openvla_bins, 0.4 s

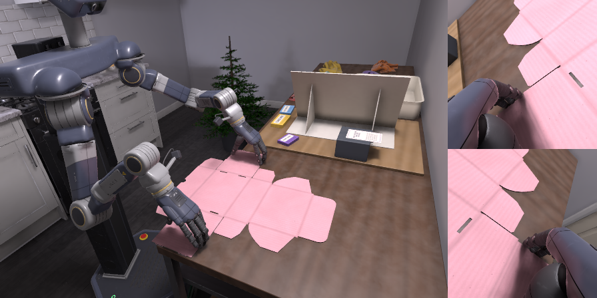R -102 222 772, -4 84 55, 88 28 -37, 96, tips 15 -12 123, 21 106 124, 4 107 125, -13 107 122, -28 104 102. L 89 31 1078, -4 84 55, -88 -29 37, 96, tips 15 12 123, 21 -106 124, 4 -106 125, -13 -107 122, -28 -104 102. Base. Camera 587, -8 -87 -49

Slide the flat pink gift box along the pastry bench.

128 106 114 128 128 128 255 128 128 128 128 128 128 128 130 127 128 128 128 128 128 128 128 112 117 128 128 128 255 128 128 128 128 128 128 129 127 128 128 128 128 128 128 128 128 128 128
